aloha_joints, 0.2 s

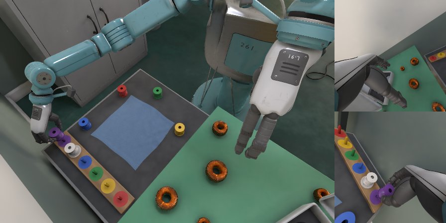R joints 59 50 -8 51 59 -63 -28, 634 -586 692, 0 0 -100, 100 1 0, 29, tips 15 22 124, 21 66 125, 4 67 125. L joints 120 1 -58 84 58 -115 68, 567 -25 1040, 0 0 -100, -100 0 0, 96, tips 15 12 123, 21 -106 124, 4 -106 125. Torso joints 115. Base. Camera 775 -92 1358, -47 -20 -86, -35 93 -2
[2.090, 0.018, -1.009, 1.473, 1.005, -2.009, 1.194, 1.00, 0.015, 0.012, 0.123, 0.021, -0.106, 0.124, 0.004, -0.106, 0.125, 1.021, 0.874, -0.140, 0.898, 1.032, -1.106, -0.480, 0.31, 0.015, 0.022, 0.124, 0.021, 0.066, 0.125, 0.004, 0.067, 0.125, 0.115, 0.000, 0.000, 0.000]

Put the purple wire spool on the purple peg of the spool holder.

[2.090, 0.018, -1.009, 1.473, 1.005, -2.009, 1.194, 1.00, 0.015, 0.012, 0.123, 0.021, -0.106, 0.124, 0.004, -0.106, 0.125, 1.024, 0.864, -0.142, 0.878, 1.031, -1.092, -0.494, 0.15, 0.016, 0.042, 0.119, 0.021, 0.054, 0.122, 0.004, 0.061, 0.123, 0.115, 0.000, 0.000, 0.000]
